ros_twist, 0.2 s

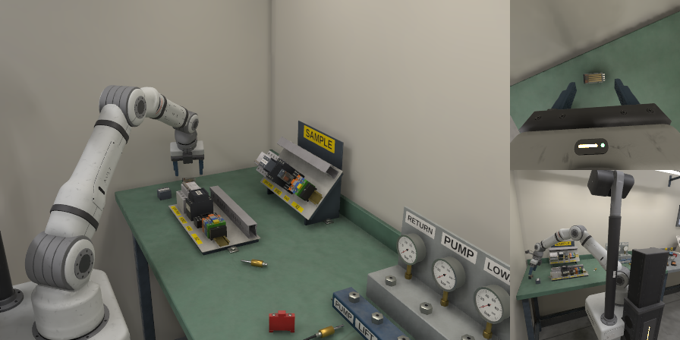R 537 554 942, 13 36 -92, 95 -32 0, 73. Base. Camera 24 -1026 1595, 41 84 -37, 90 -44 -1

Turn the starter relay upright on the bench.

twist: {linear: {x: 0.003, y: 0.009, z: -0.012}, angular: {x: 0.00, y: 0.00, z: 0.00}}
gripper: {position: 0.073}
cmd_vel: {linear: {x: 0.000, y: 0.000}, angular: {z: 0.00}}
